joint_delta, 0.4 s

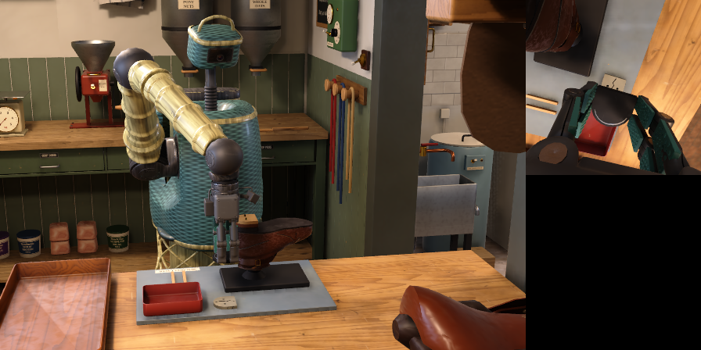R joints 136 7 26 75 -24 -66 117, 875 -90 1012, 1 0 -100, 100 -4 1, 56. Torso joints 504. Camera 2426 -344 1629, -94 21 -26, 22 98 0

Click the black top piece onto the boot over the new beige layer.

R565502516522516453513489
